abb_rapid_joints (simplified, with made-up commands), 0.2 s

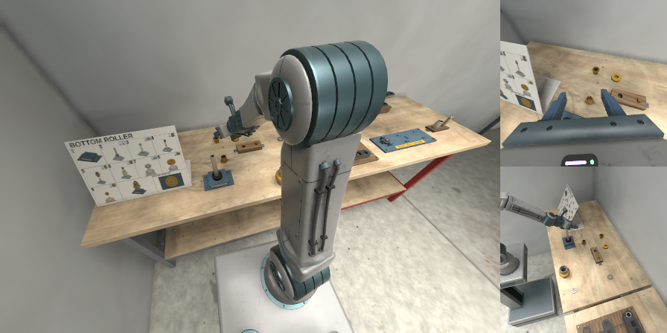R joints -12 10 -7 123 92 16 76, 599 110 259, 69 32 -64, 42 -91 0, 66. Torso joints 540. Base. Camera 0 132 699, 64 -15 -75, -23 -97 0
MoveAbsJ [-11.6,9.7,-6.6,122.5,92.3,15.9,75.6], v10, fine, tool0;
g_MoveTo 65.8;
Set_torso [540.5];
Set_base [0.0,0.0,0.0];

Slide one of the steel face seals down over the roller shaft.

MoveAbsJ [-11.4,10.5,-9.7,117.0,77.5,13.4,94.1], v300, fine, tool0;
